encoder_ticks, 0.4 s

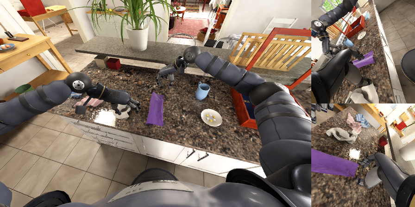R joints 75 39 -72 88 89 -63 -17, 592 -108 129, 0 1 -100, 47 88 1, 46, tips 15 17 124, 24 78 125, 6 78 125, -10 40 66, -21 39 60. L joints 70 56 -73 119 104 -57 -35, 417 97 129, 1 -14 -99, -1 99 -14, 76, tips 15 -3 125, 23 -93 126, 6 -95 125, -10 -40 66, -21 -39 60. Torso joints 751. Base. Head -6 52. Camera 125 -8 546, 62 -6 -78, -10 -100 0
2906,2494,1234,3054,3061,1337,1856,46,15,17,124,24,78,125,6,78,125,-10,40,66,-21,39,60,2848,2684,1220,3399,3234,1402,1651,76,15,-3,125,23,-93,126,6,-95,125,-10,-40,66,-21,-39,60,751,0,0,2048,1983,2636

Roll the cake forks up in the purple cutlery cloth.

2897,2454,1224,3016,3067,1348,1807,52,15,13,124,23,81,125,6,81,125,-10,40,66,-21,40,59,2858,2606,1194,3370,3198,1378,1666,51,15,-15,124,23,-82,125,6,-78,125,-10,-40,65,-21,-39,60,751,0,0,2048,1984,2636
